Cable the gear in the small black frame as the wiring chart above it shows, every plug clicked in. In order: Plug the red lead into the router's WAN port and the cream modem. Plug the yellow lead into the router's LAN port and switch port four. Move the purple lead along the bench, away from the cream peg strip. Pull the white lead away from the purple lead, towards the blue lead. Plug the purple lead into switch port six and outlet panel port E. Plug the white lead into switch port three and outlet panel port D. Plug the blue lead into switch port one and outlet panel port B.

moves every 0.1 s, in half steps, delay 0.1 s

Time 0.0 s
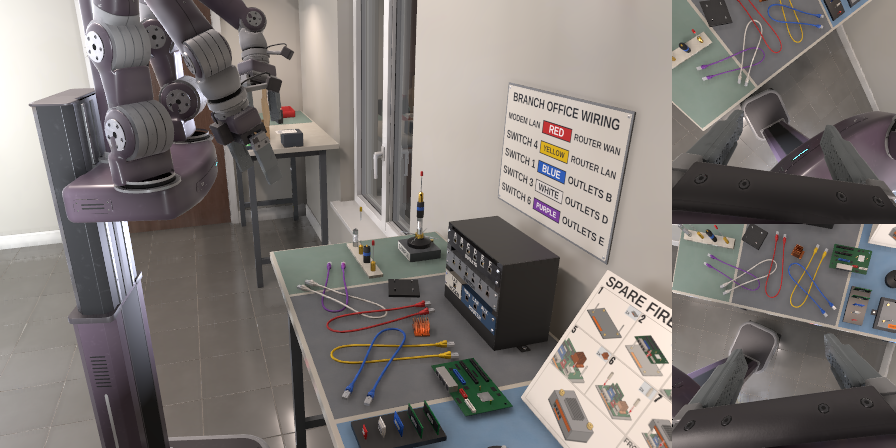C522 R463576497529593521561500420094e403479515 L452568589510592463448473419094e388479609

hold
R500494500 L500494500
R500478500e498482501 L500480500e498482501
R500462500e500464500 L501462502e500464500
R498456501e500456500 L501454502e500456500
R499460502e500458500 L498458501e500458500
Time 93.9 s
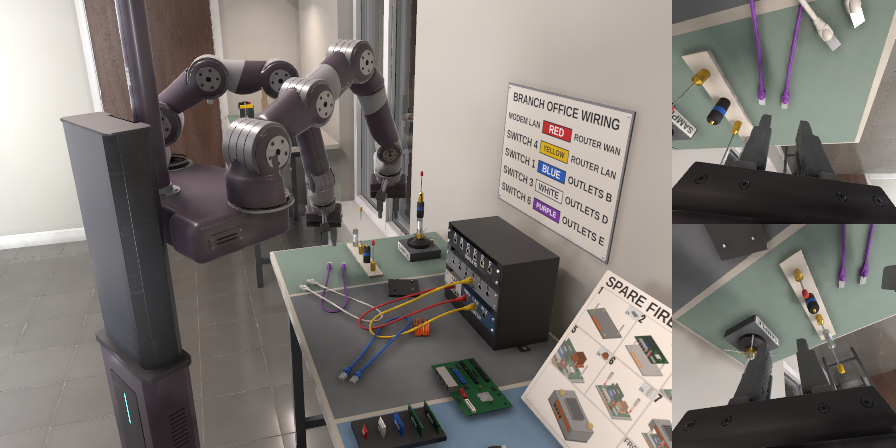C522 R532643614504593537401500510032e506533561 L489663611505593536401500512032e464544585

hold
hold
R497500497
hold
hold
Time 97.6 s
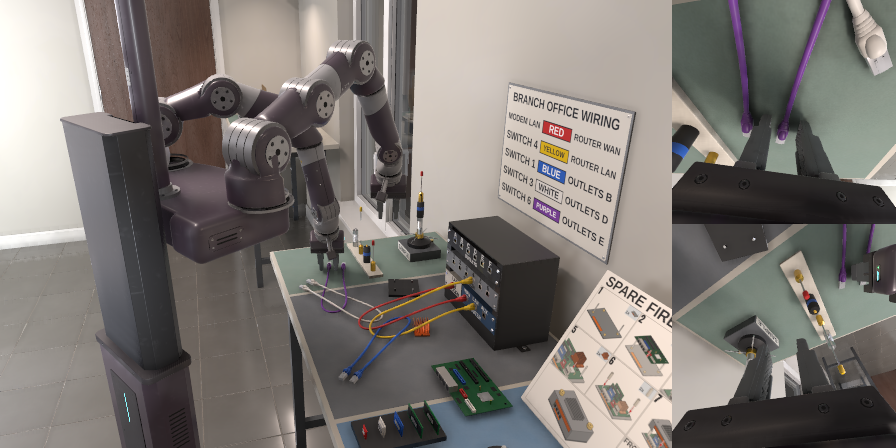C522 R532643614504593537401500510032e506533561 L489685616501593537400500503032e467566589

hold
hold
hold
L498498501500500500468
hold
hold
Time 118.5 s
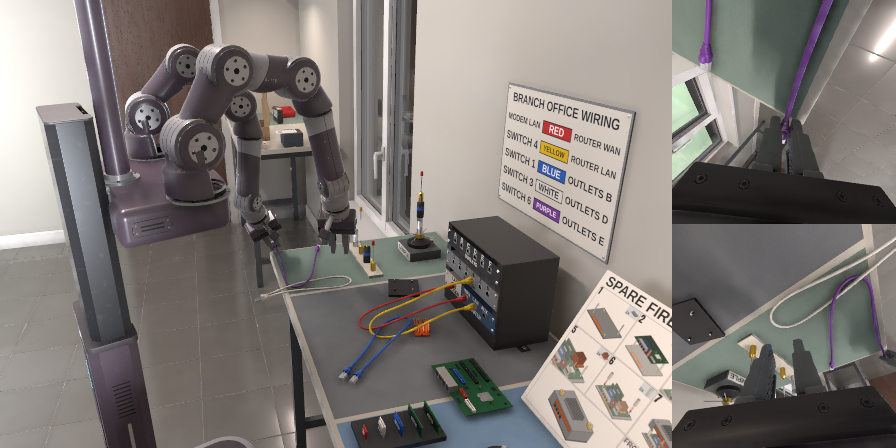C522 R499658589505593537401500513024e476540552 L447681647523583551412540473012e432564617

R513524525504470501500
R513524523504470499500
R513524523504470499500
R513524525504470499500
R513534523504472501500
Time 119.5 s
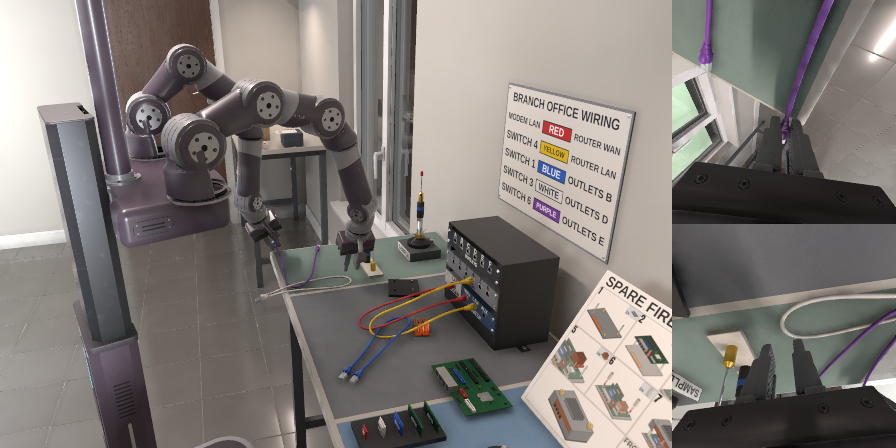C522 R505677600487591540405499469024e488562559 L447681647523583551412540473012e432563617

hold
hold
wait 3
R498496501
hold
hold
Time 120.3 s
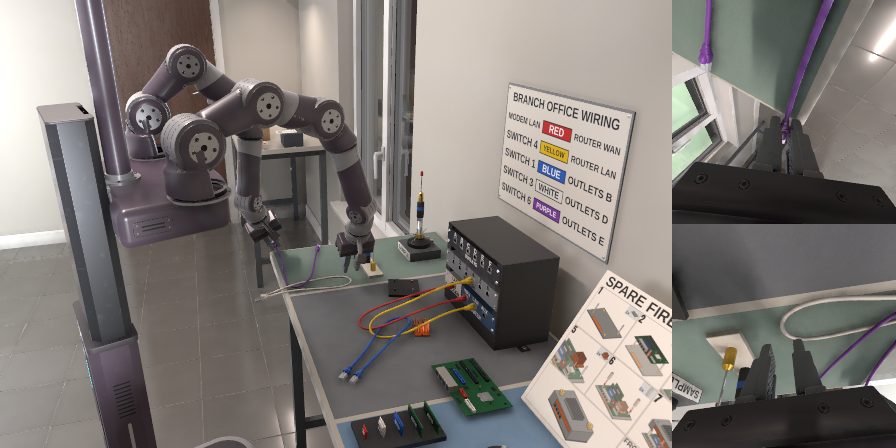C522 R505677600487591540405500470024e488563559 L447681647523583551412540473012e432564617

hold
R498502499
R498506499
R496508499
R496510499
R498510499
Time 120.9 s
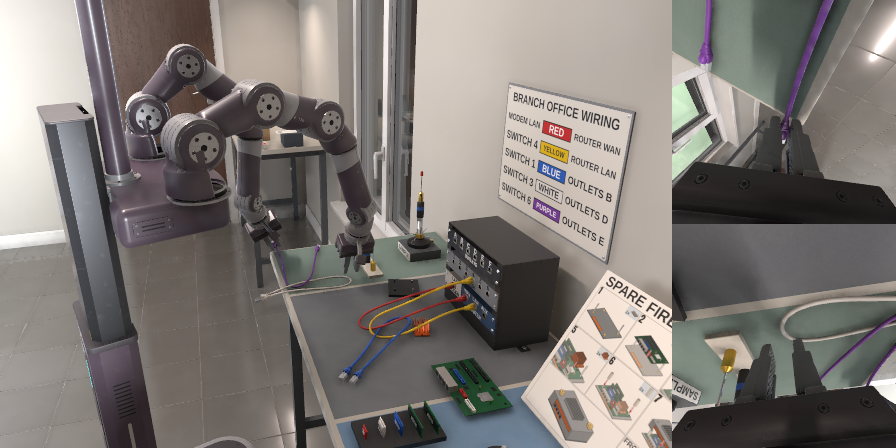C522 R505678601487591540405500470024e488564559 L447681647523583551412540473012e432564617

R498510499
R498510499
R498510499
R498508499
R498508499
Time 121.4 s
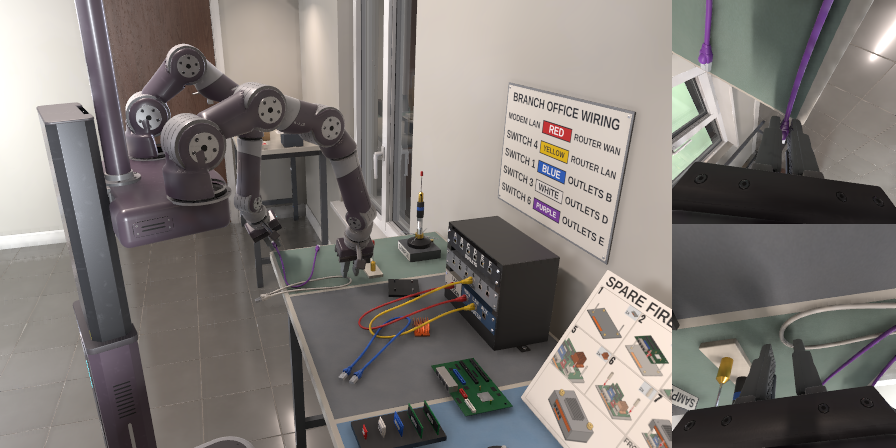C522 R505682601487591540405500470024e488567559 L447681647523583551412540473012e432564617

R498506499
R498504499
R498502501
R498502501
R499502498
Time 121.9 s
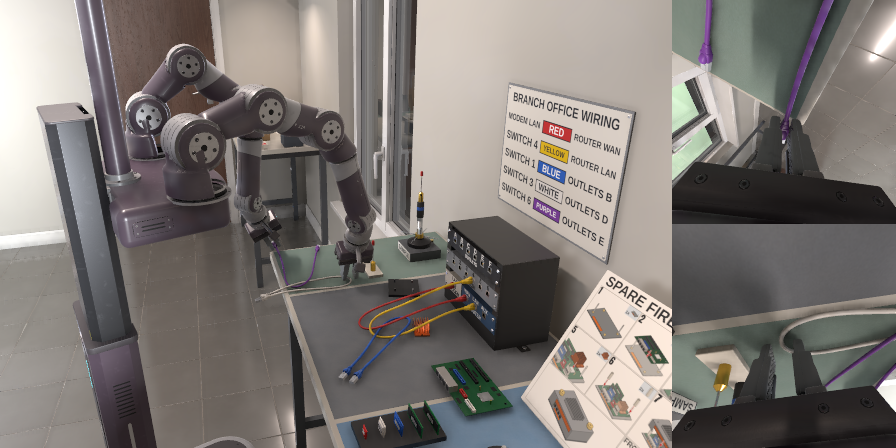C522 R505684601487591540405500470024e488569559 L447681647523583551412540473012e432564617

R499504498
R498504499
R498498499
hold
hold
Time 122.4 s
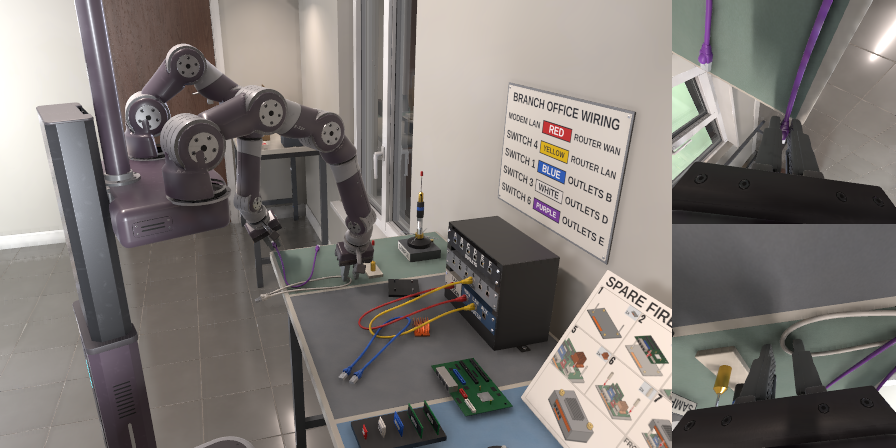C522 R505684600487591540405500470024e488570559 L447681647523583551412540473012e432564617

hold
hold
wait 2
R498498499500500500476
hold
hold
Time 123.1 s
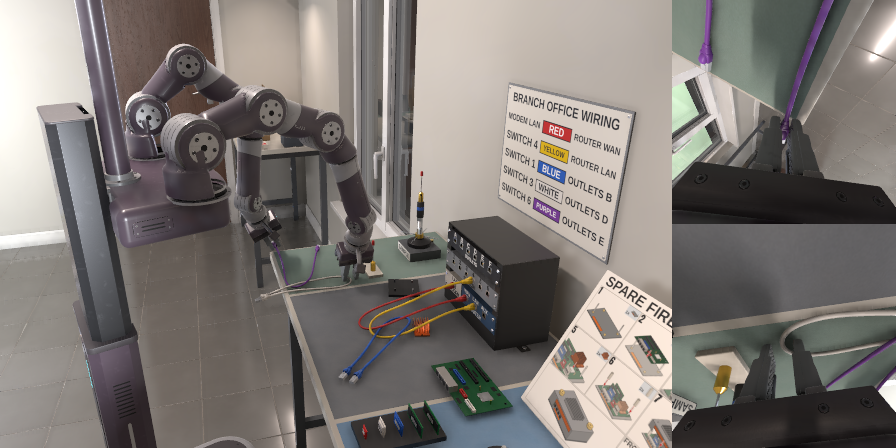C522 R505684600487591540405500470005e488569559 L447681647523583551412540473012e432564617

hold
R498496499
R498486499
R498478501
R498482501
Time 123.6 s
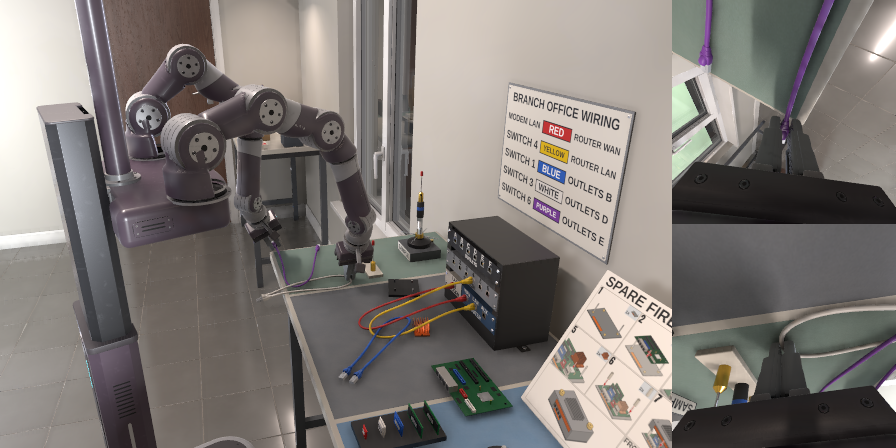C522 R504683600487591540405500470004e488568559 L447681647523583551412540473012e432564617

R498492499
hold
hold
hold
R502498485500508500500
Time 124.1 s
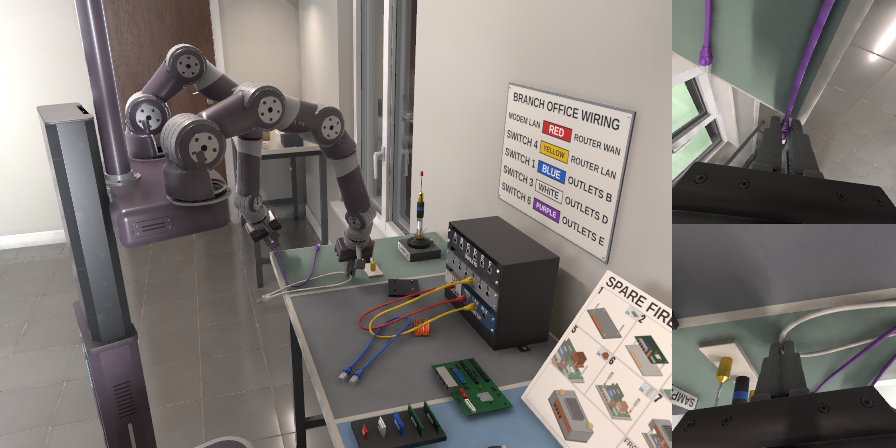C522 R505681601487591540405500470004e488566559 L447681647523583551412540473012e432564617

R504498472500518500500
R506498463500526500500
R509496458499530498500
R508496456498530499500
R508498454498532501500
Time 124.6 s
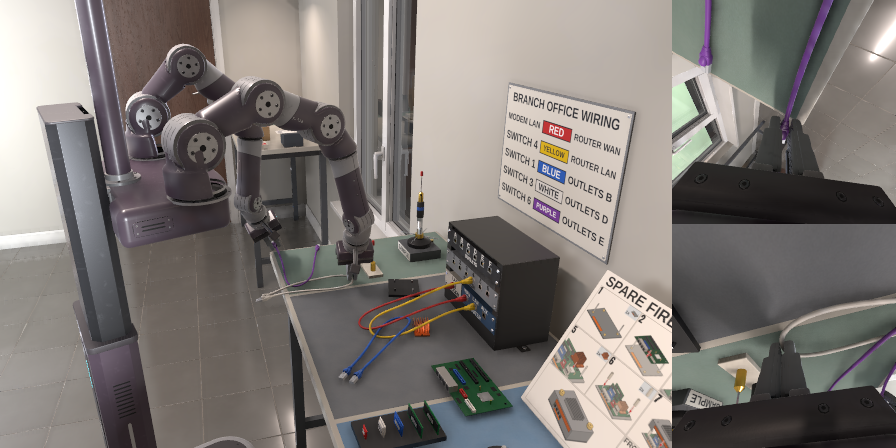C522 R507681593495591542401500487004e488564554 L447681647523583551412540473012e432564617

R508498454500532500500
R506496457500530500500
R500498456500530500500
R494498456500532500500
R490498457499532498500
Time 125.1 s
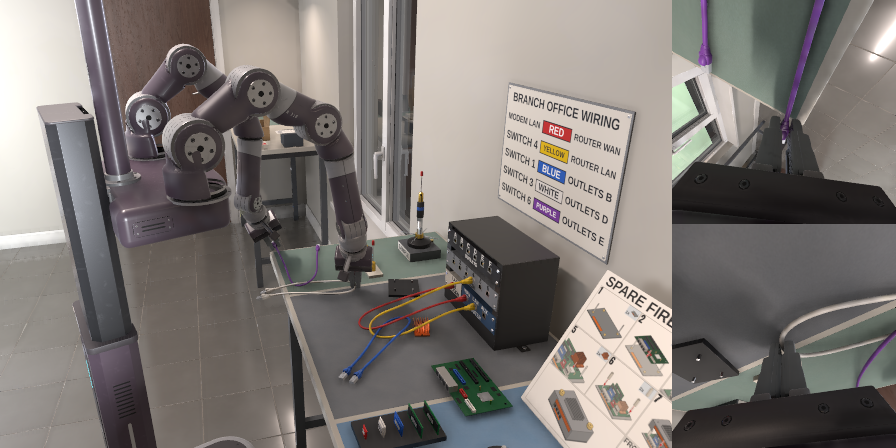C522 R509681581507591542401500516004e486563546 L447681647523583551412540473012e432564617

R488498458498530499500
R486498456498530501500
R486498456500532500500
R486500456500532500500
R488498458500530500500
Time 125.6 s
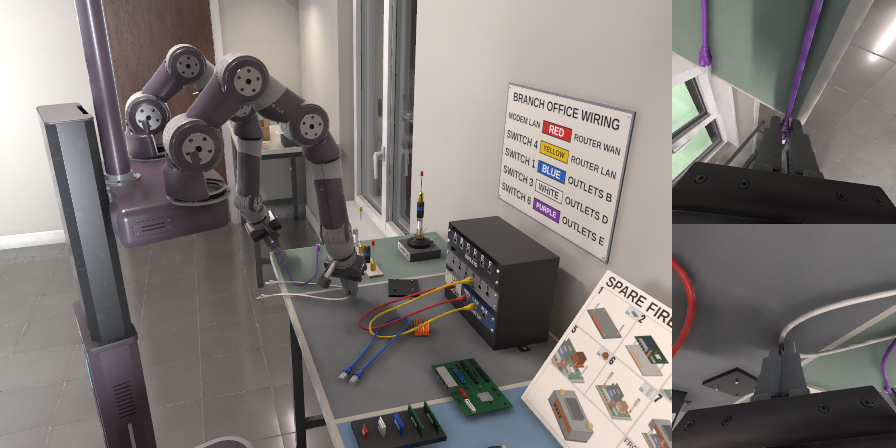C522 R507680570519591538410500544004e479561539 L447681647523583551412540473012e432564617

R486498456500530500500
R485498454500532500500e480496481
R483498455499532498500
R483500453499532498500
R479500450500530500500
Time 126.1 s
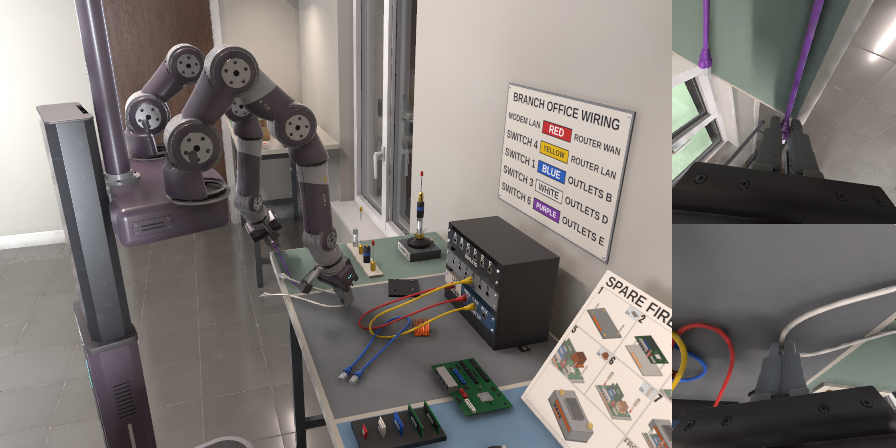C522 R503680556530590530429500571004e472561533 L447681647523583551412540473012e432564617

R477498448498530501500
R479498448498532501500
R479498448500532500500
R479498448500532500500
R478500446498532501500
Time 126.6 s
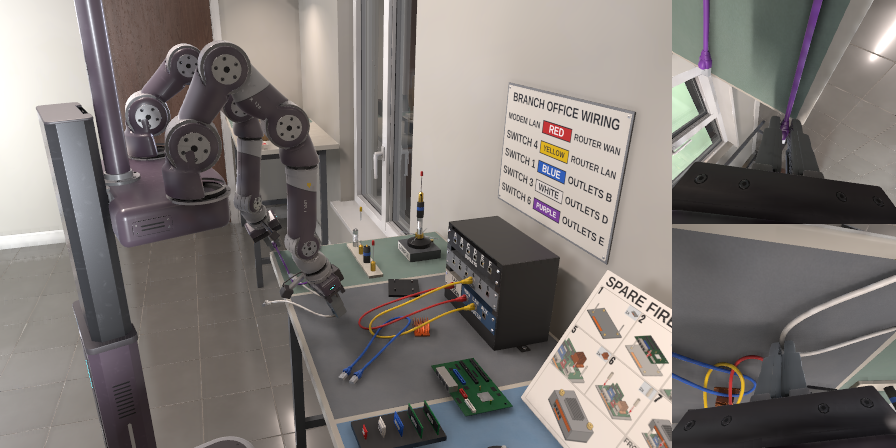C522 R499680543537591521450500587004e471559529 L447681647523583551412540473012e432564617

R479500441498530501500
R483498438499530498500
R485498433499532498500
R485500433500532500500
R489500445498526501500
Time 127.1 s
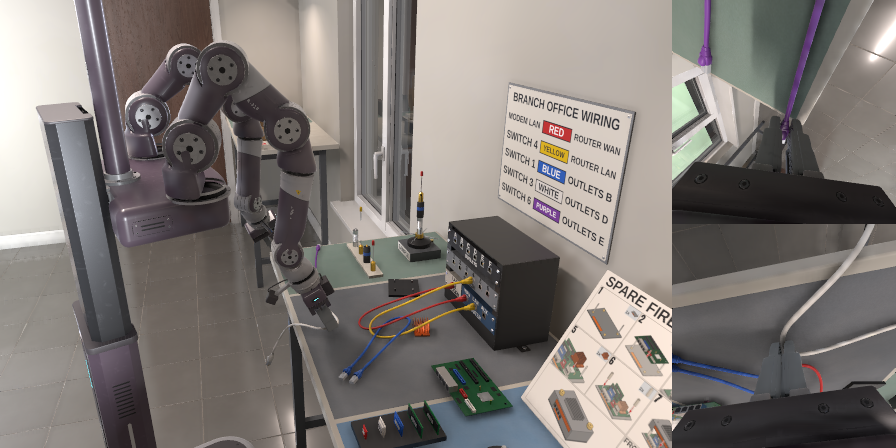C522 R494680527541590510477500597004e473559521 L447681647523583551412540473012e432564617

R491500461498518501500
R494500479498510501500
R496498493499504498500
hold
hold
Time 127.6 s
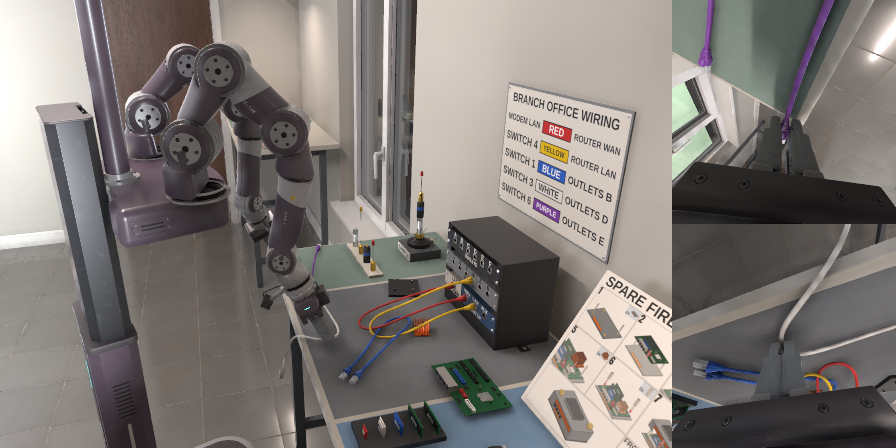C522 R493681518542591503491500600004e473560515 L447681647523583551412540473012e432564617

hold
hold
hold
hold
hold
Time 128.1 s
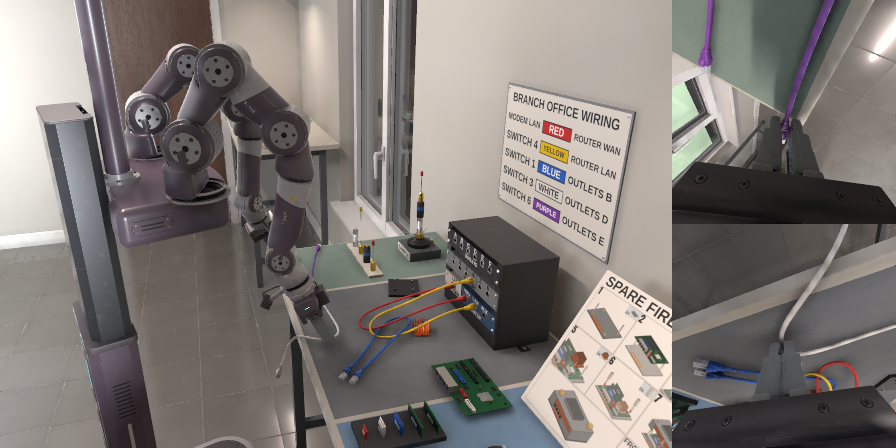C522 R493681518543590503491500600004e473560515 L447681647523583551412540473012e432564617

hold
hold
hold
hold
hold
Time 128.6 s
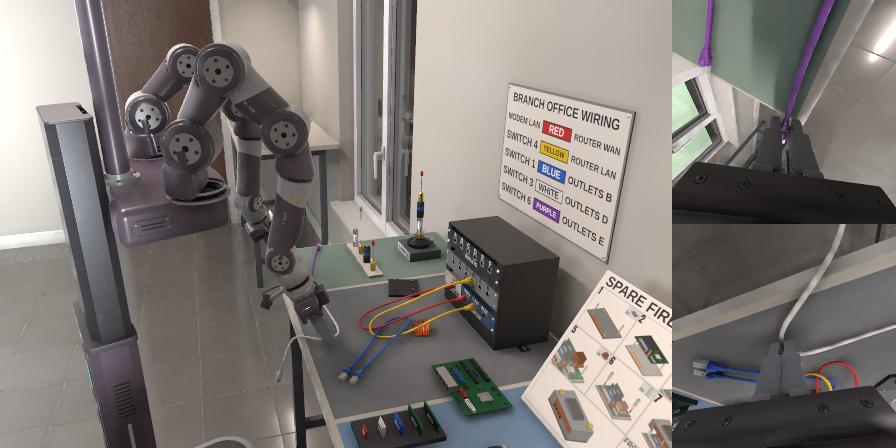C522 R493681518543590503491500600004e473560515 L447681647523583551412540473012e432564617

hold
hold
hold
hold
hold
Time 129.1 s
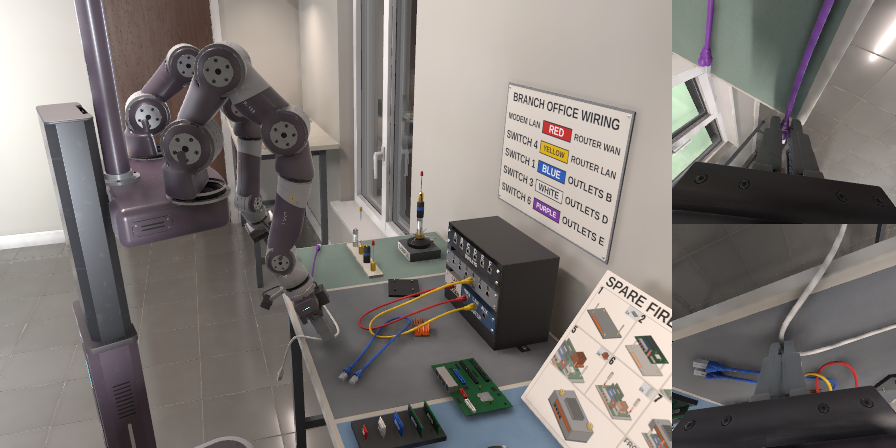C522 R493681518543590503491500600004e473560515 L447681647523583551412540473012e432564617

hold
hold
hold
hold
hold
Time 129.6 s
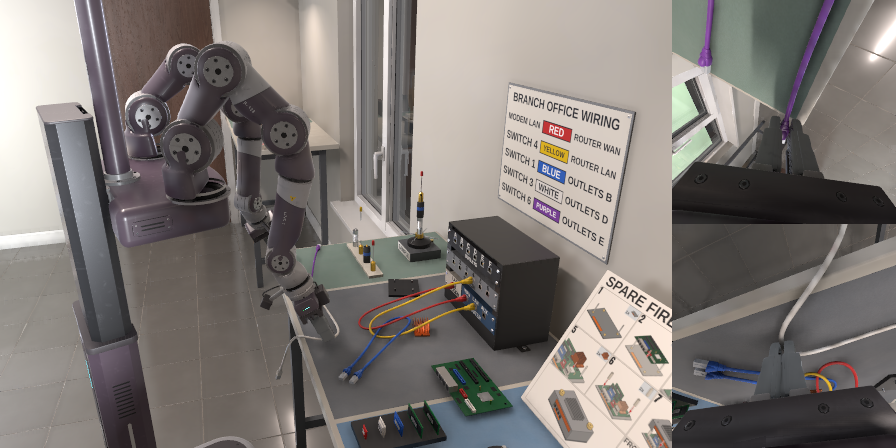C522 R493681518543590503491500600004e473560515 L447681647523583551412540473012e432564617

hold
hold
hold
hold
hold
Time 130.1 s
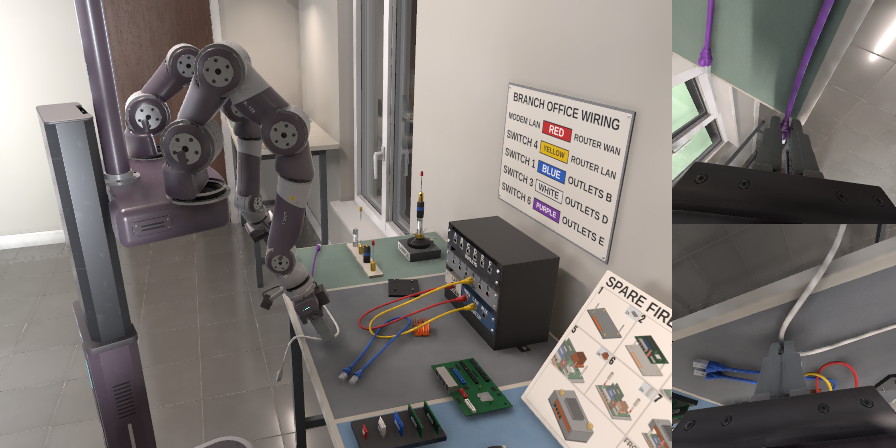C522 R493681518543590503491500600004e473560515 L447681647523583551412540473012e432564617

hold
hold
hold
hold
hold
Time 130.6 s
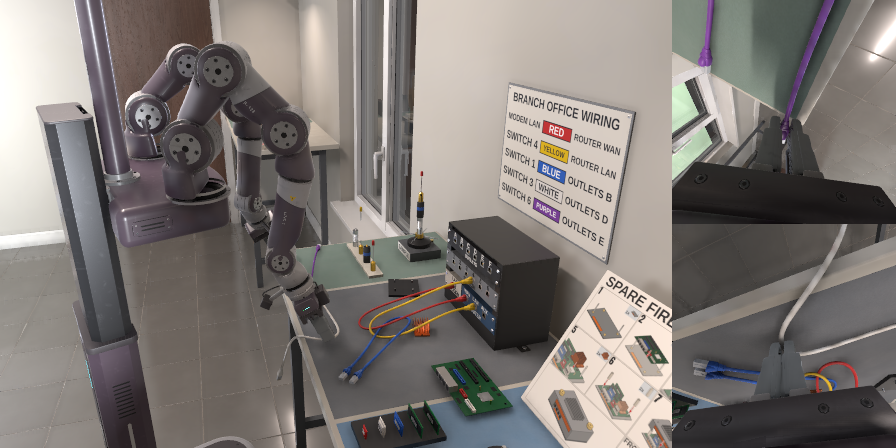C522 R493681518543590503491500600004e473560515 L447681647523583551412540473012e432564617

R498494501
R497474503500502500500
R496452507500504500500
R495434512500504500500
R496422514500504500500
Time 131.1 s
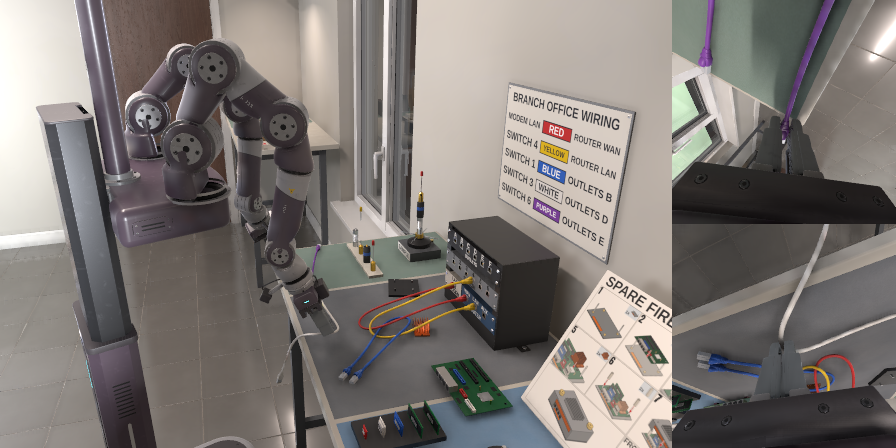C522 R492675518542591503493500600004e472554516 L447681647522583551412540473012e432564617

R496418516500504500500
R496418516500506500500
R496418516501506502500
R499418517500506500500
R499418519500510500500
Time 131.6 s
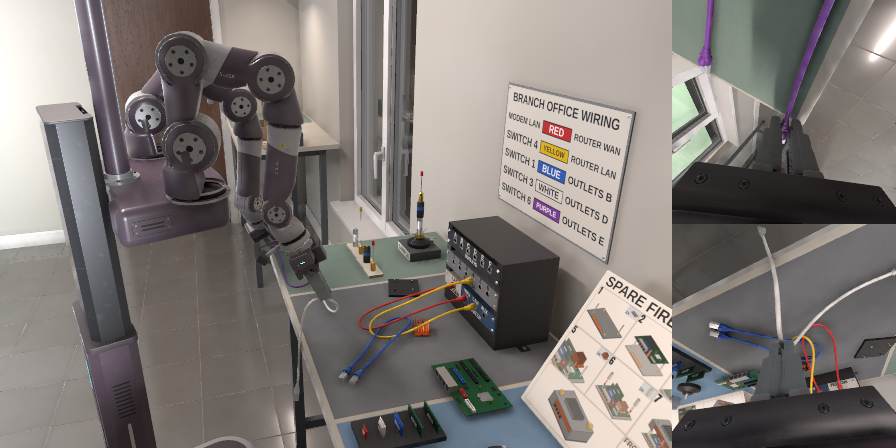C522 R491652523542591501498500600004e463528522 L447681647522583551412540473012e433564617

R500420523500512500500
R502422529500514500500
R504426534500516500500
R506436542500522500500
R508452552500526500500
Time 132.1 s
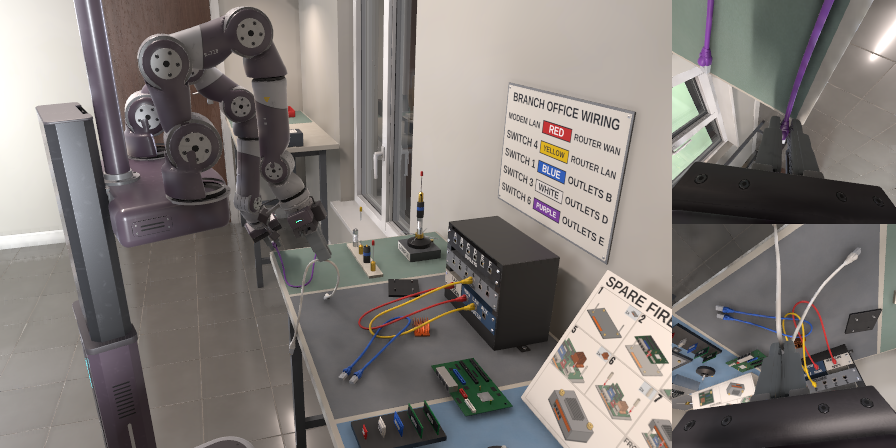C522 R491631530542591495511500599004e455510529 L447681647523583551412540473012e432564617

R511474555500528500500
R511490555500528500500
R509496545500522500500
R505498532502516499500
R501498516502508499500
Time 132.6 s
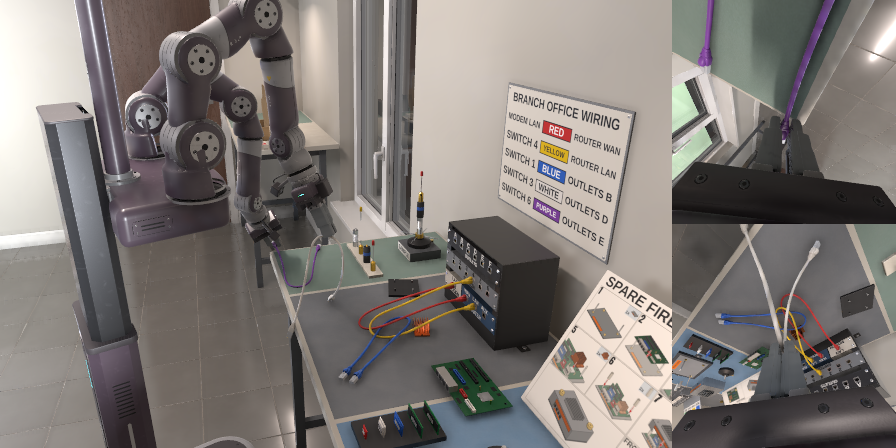C522 R494627543540591485533501594004e459507541 L447681647522583551412540473012e432564617

hold
hold
hold
hold
R502478514500502500500
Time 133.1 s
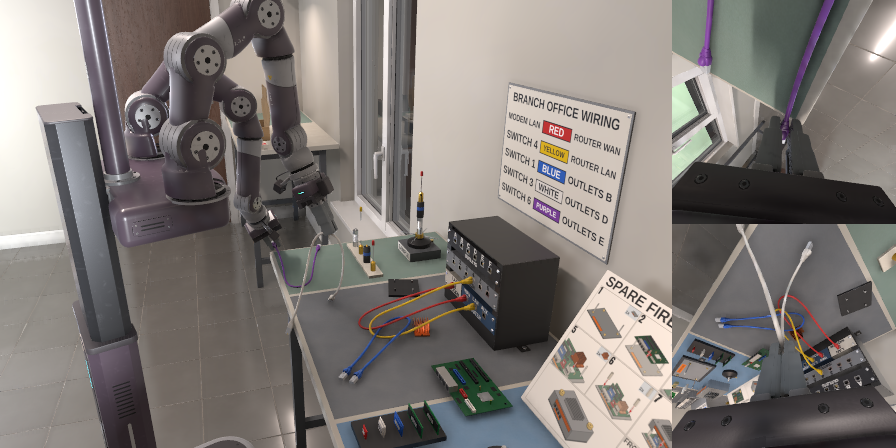C522 R494627545539591485536500593004e459507543 L447681647523583551412540473012e432564617

R503456532
R506448542499504498500
R510450549499504498500
R516458556500504500500
R521468560500504500500
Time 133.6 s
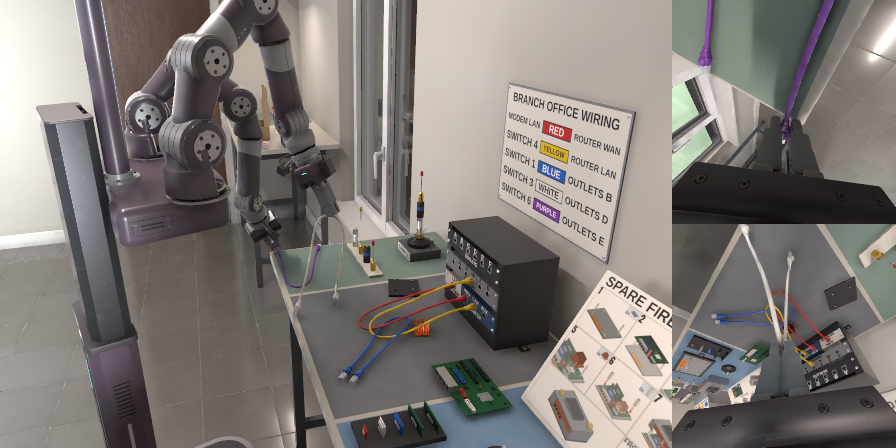C522 R496617554539590484539500592004e456500546 L447681647523583551412540473012e432564617

R526480561500504500500
R529488565500504500500
R531492566502504499500
R531492564501504498500
R531492564499504498500
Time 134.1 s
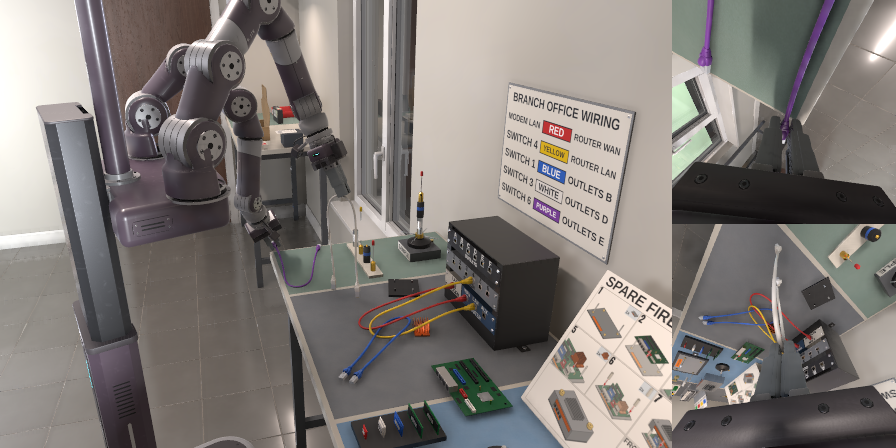C522 R503612571538591482542500591004e457501553 L447681647523583551412540473012e432564617

R530494562500504500500
R526494555502504499500
R520494542
R511496524
hold
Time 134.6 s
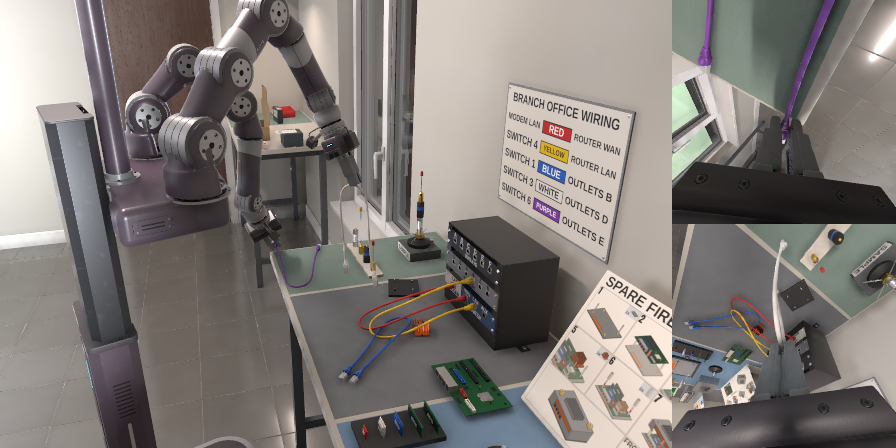C522 R510610588537591480546500589004e460508561 L447681647523583551412540473012e432564617

hold
R499498496
hold
hold
hold
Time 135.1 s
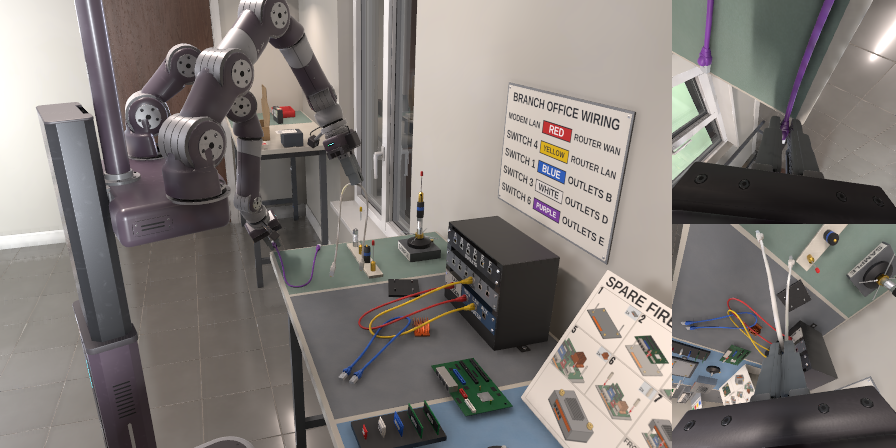C522 R510610588538591481546500589004e460508561 L447681647523583551412540473012e432564617

R499498496
hold
hold
hold
R485514483
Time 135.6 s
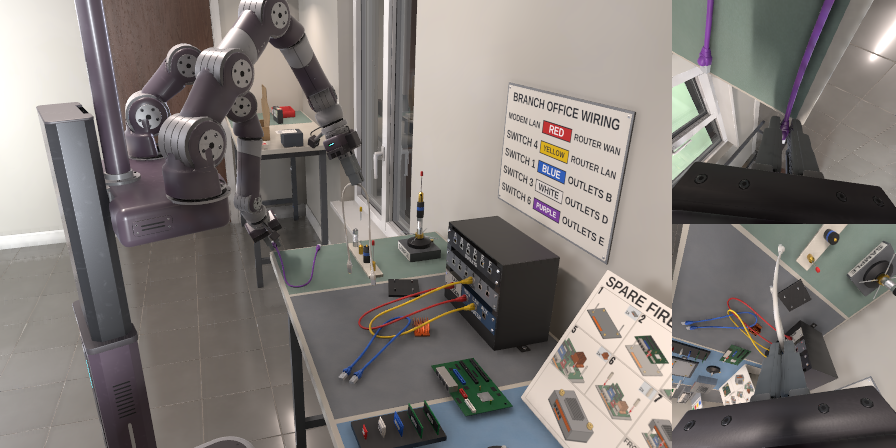C522 R511610588538591481546500589004e460508561 L447681647523583551412540473012e432564617

R472528466
R465534456
R464536452
R465536450
R467534449
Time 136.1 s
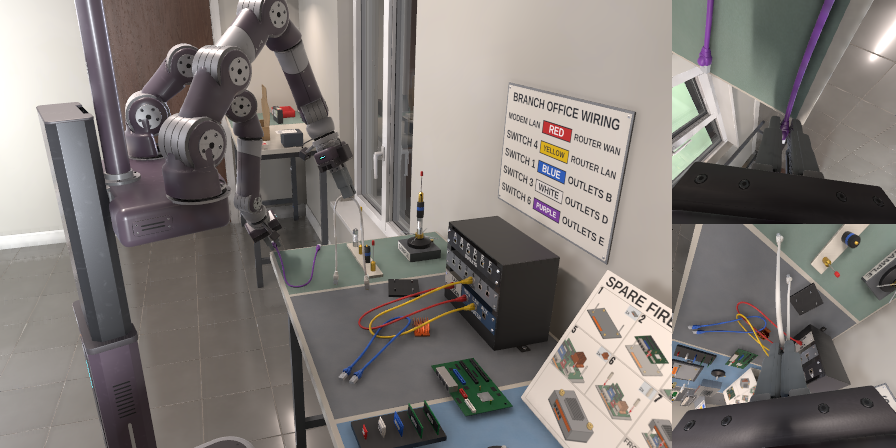C522 R504618579538590481545500589004e460508560 L447681647523583551412540473012e432564617

R466534447
R466532445
R465532443501502502500
R468532445
R470536446e513520501
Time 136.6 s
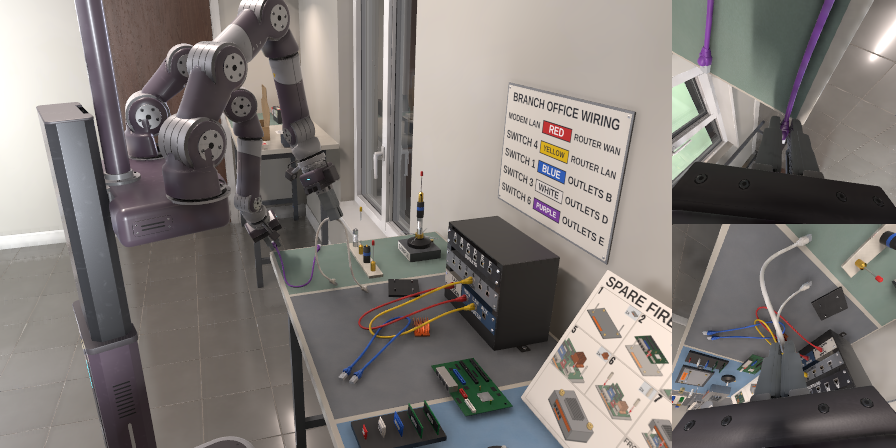C522 R496627565538591481546500589004e460510559 L447681647523583551412540473012e432564617

R471538448
R471542450
R472544454
R475546455
R475550457500500500500
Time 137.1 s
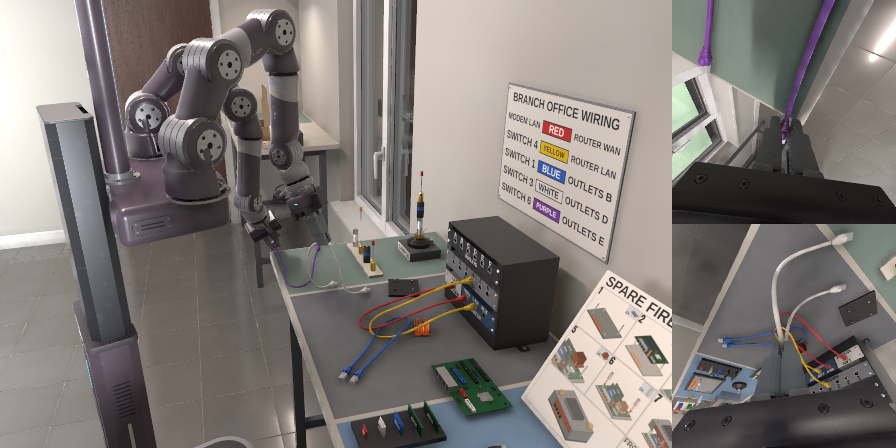C522 R489638552537591481546500589004e463517558 L447681647523583551412540473012e432564617

R476552461
R478554465
R480556466
R481556468
R482552474
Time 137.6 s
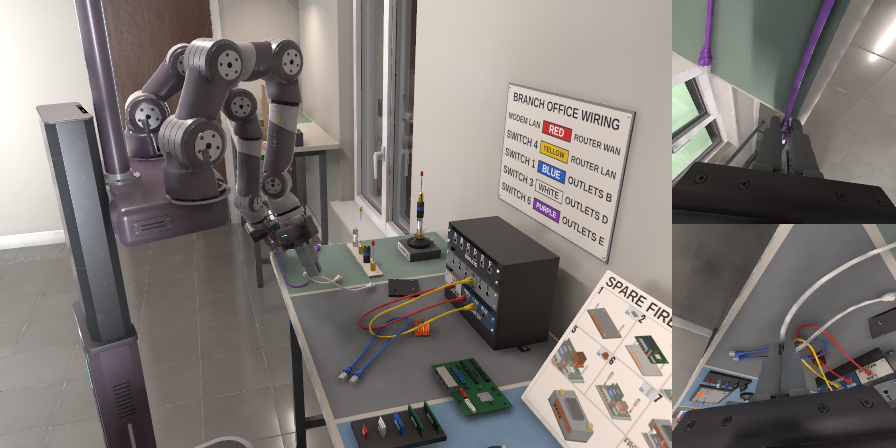C522 R484654541538591480546500589004e467533558 L447681647523583551412540473012e432564617

R485546477
R488544480
R489546482
R491546484
R492548486
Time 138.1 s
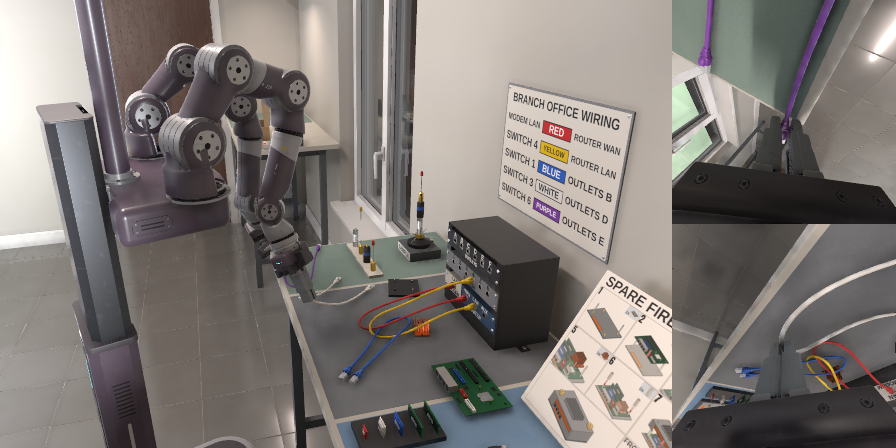C522 R481667535538591480546500589004e470548557 L447681647523583551412540473012e432564617

R490548486
R490546488
R490542488
R493536490500500500518
R496522493
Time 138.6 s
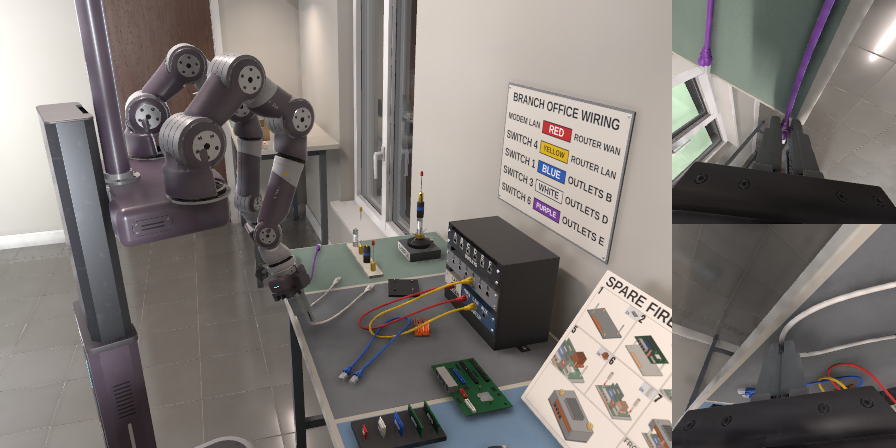C522 R479681532538591480546500589004e472563556 L447681647523583551412540473012e432564617

hold
hold
R498494501
R498478501
R498460501500500500510
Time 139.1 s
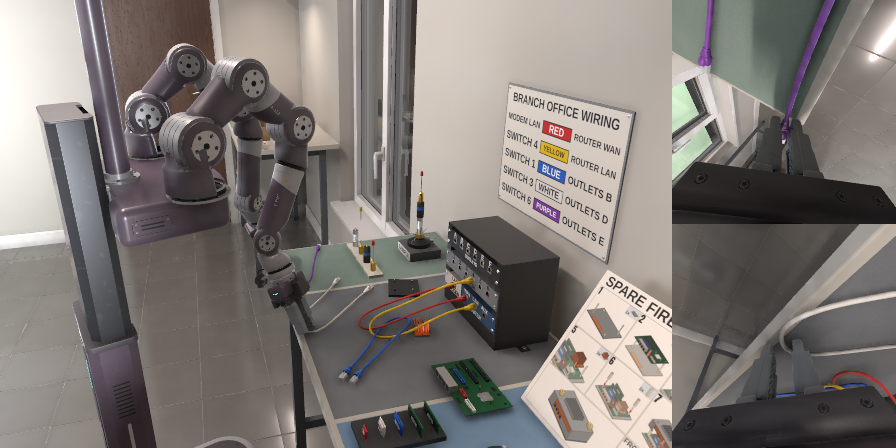C522 R479683531538591480546500589022e472565556 L447681647523583551412540473012e432564617

R500440500
R499426498
R498424499
R500430500
R500444500
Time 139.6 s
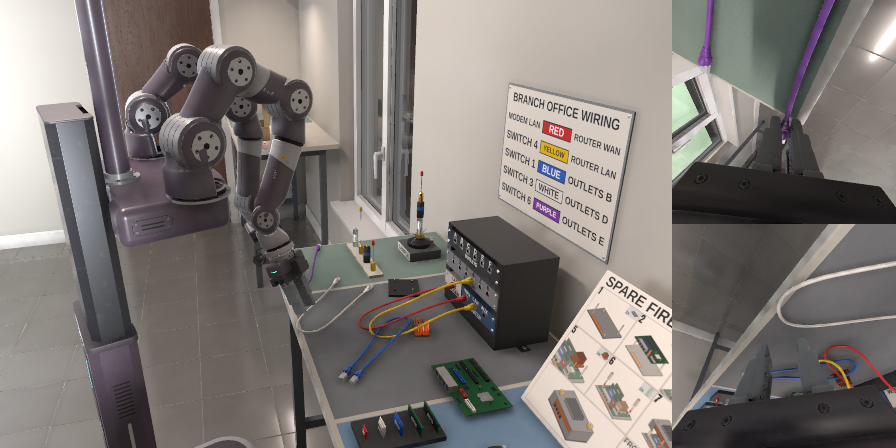C522 R478666531538591481546500589032e470545554 L447681647523583551412540473012e432564617

R499460498
R499478498
hold
hold
R504502528507492502500
